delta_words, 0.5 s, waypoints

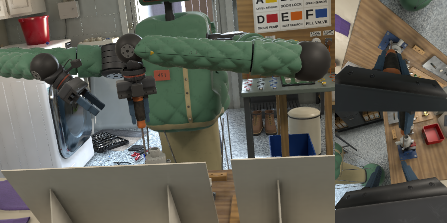R -262 341 1368, 71 70 -10, -14 0 -99, 55. L -124 365 1279, 0 100 0, 99 0 17, 29. Camera 584, -3 27 96, 99 12 0

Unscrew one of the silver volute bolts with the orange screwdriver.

R right 0 tipaway 0 L right 1 down 1 near 1 cw 63 close 29
